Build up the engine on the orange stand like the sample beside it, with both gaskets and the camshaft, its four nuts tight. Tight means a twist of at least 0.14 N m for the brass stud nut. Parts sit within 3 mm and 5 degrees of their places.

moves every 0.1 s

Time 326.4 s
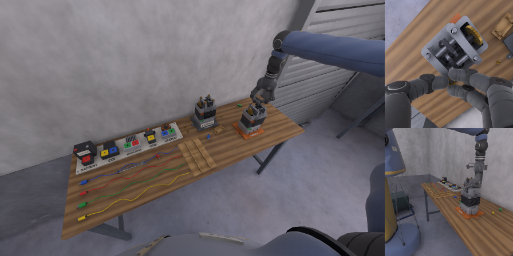C548 R610646438500600500407500536000t500488658i515509659m485508659e652543340 E496547

R496499497500547500500
R496498497501547500500e499505501
R496499498501545499500e497503503
R496498498500545499500e497503503
R495499499500546500500e496503504
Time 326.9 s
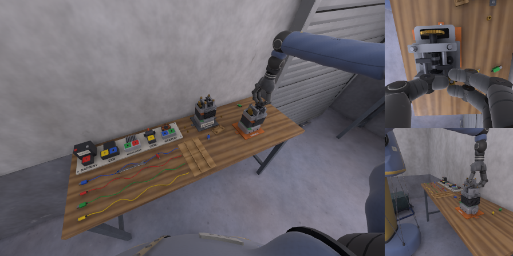C548 R609646437500600500469500595000t500489658i515509659m485508659e652545339 E496547

R496499499500546500500e497504503
R496498499501546500500e498502502
R496499500501544500500e498501502
R496498500500540500500e495491504
R497498500500531500500e494484504
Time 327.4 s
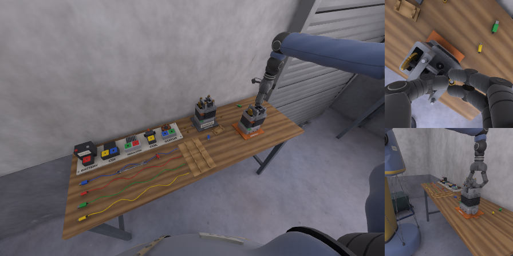C548 R608647437500600500556500583000t500489658i515509659m485508659e652545340 E496547

R497498500501517500500
hold
R499498500500500500500
hold
hold
